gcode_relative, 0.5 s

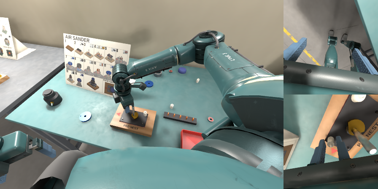R 427 -140 53, 0 1 -100, -100 8 0, 26. L 318 200 154, -1 0 -100, 0 -100 0, 110. Base. Head -30 48. Camera 98 -39 526, 58 -33 -74, -50 -87 0

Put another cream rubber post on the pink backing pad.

T1 G91 G1 X-1.8 Y-6.2 Z67.9 A0.0 B-0.1 C-0.5 S33.9
